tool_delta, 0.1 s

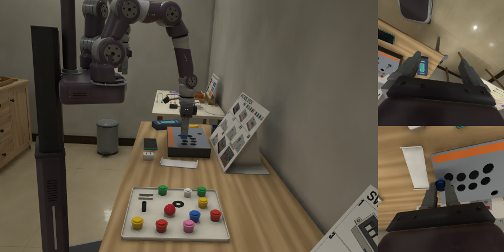R 9 399 1269, 0 100 -1, -9 1 100, 23. L -354 211 1697, 0 100 0, -41 0 91, 94. Base. Camera 1380, 2 28 96, 100 -7 0

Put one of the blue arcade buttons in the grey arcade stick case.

R482556499499500500477 L500500500 B500500500
